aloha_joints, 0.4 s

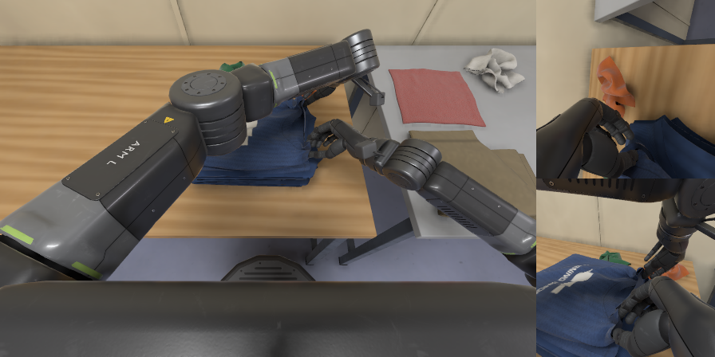R joints 17 54 -37 130 34 -41 65, 404 -111 908, 11 63 -77, 97 8 21, 14, tips 15 32 124, 21 61 125, 4 61 125, -12 61 122, -28 62 109. L joints 81 -22 -88 37 42 -80 26, 573 -115 902, 3 56 -83, -88 40 24, 14, tips 15 -32 125, 21 -61 125, 4 -62 125, -13 -61 122, -28 -62 110. Torso joints 301. Base. Head 0 60. Camera 74 -3 1373, 47 0 -89, 0 -100 0
[1.411, -0.384, -1.534, 0.651, 0.740, -1.399, 0.449, 0.14, 0.015, -0.032, 0.125, 0.021, -0.061, 0.125, 0.004, -0.062, 0.125, -0.013, -0.061, 0.122, -0.028, -0.062, 0.110, 0.304, 0.945, -0.643, 2.264, 0.595, -0.717, 1.127, 0.14, 0.015, 0.032, 0.124, 0.021, 0.061, 0.125, 0.004, 0.061, 0.125, -0.012, 0.061, 0.122, -0.028, 0.062, 0.109, 0.301, 0.000, 0.000, 0.000, 0.001, 1.051]

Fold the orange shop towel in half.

[1.408, -0.369, -1.506, 0.649, 0.748, -1.356, 0.454, 0.29, 0.015, -0.026, 0.124, 0.021, -0.068, 0.125, 0.004, -0.068, 0.125, -0.013, -0.068, 0.122, -0.028, -0.071, 0.110, 0.277, 0.972, -0.629, 2.285, 0.589, -0.705, 1.136, 0.28, 0.015, 0.026, 0.124, 0.021, 0.067, 0.125, 0.004, 0.067, 0.125, -0.013, 0.068, 0.122, -0.028, 0.070, 0.109, 0.301, 0.000, 0.000, 0.000, 0.001, 1.051]
